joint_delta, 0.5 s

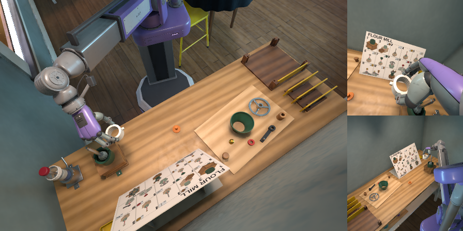R joints 31 104 195 34 -80 -24, 722 -250 287, -1 35 -94, 100 2 0, 49, tips 15 15 122, 23 79 123, 5 78 123, -8 28 64, -17 31 56. Torso joints 642. Base. Camera 980 -56 843, -42 4 -91, 25 97 -8

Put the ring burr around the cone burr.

R565500580525455437485t501522495i499489499m500486497r500500499l501500501 B500500500
